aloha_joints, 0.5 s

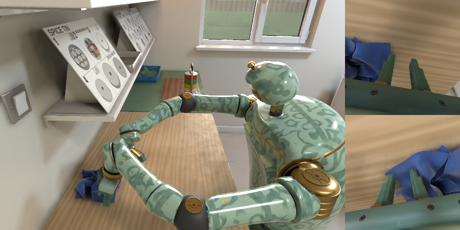R joints 114 3 -112 52 -110 73 -148, 742 -45 19, 38 0 -92, 0 100 0, 29. L joints 105 19 -81 65 106 -103 72, 711 130 57, 24 -1 -97, 9 100 1, 29. Torso joints 151. Base. Camera 480 656 676, 3 -88 -47, -100 -4 2
[1.834, 0.333, -1.410, 1.134, 1.854, -1.800, 1.263, 0.26, 1.998, 0.045, -1.957, 0.904, -1.918, 1.278, -2.580, 0.27, 0.151, 0.000, 0.000, 0.000]

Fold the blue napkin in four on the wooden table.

[1.833, 0.331, -1.410, 1.131, 1.854, -1.800, 1.261, 0.26, 1.983, 0.035, -1.957, 0.879, -1.917, 1.270, -2.588, 0.27, 0.151, 0.000, 0.000, 0.000]
